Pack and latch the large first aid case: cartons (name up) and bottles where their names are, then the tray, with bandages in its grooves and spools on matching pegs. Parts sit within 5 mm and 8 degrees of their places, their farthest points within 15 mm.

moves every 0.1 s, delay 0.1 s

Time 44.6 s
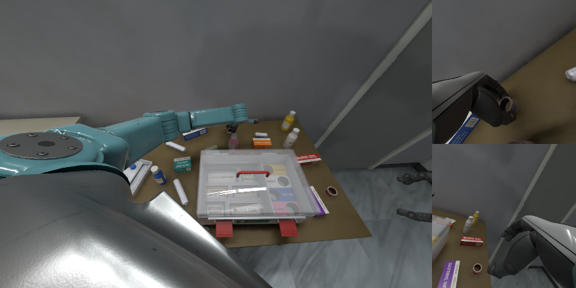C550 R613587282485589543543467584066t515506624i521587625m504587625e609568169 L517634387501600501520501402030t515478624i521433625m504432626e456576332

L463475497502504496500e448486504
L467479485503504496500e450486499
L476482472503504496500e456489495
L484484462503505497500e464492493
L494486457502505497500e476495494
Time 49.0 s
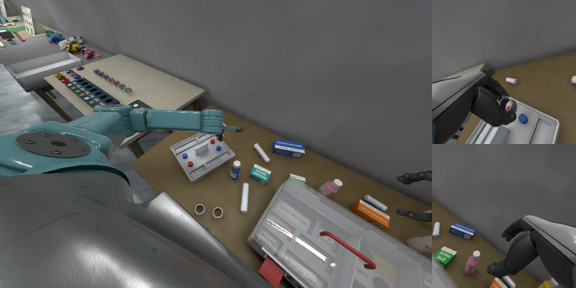C550 R614587282485589542543467584066t515506624i521587625m504587625e609568170 L503618363513599509508508401030t515478624i521433625m504432626e425570331

R509527504497502501500t500510500i500494500m500497499 L497521500
R515534506495505502500t500501500i500499500m500499500 L496526501
R522538507493507504500m500499500 L496527501
R528540507491508505500 L497523502501499500500
R532540506490509505500 L497516501
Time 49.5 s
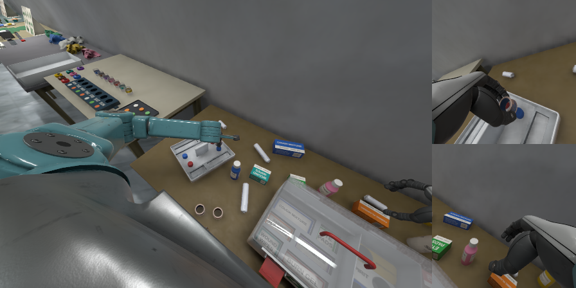C550 R620602284484591538549474583059t515511624i521584625m504585625e608574174 L501628363513599508508507401030t515478624i521433625m504432626e424573329

R533539505489510505500 L499508500
R531538504490510506500
R528538502492509505500 L500500500
R522533500494506504500
R515525499495504503500
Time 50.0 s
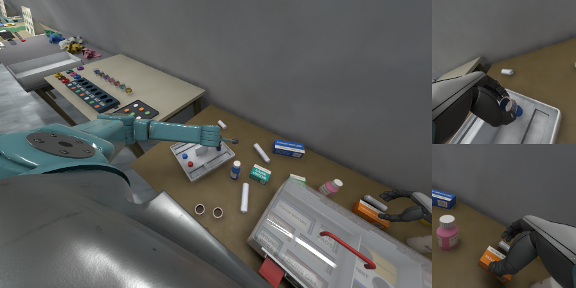C550 R637625286478595523565496576060t515509624i521584625m504585625e607579187 L500633363512599509509508401030t515478624i521433625m504432626e424575328

R508515500
R503507500499502500500
hold
hold
R500507499 L501506501
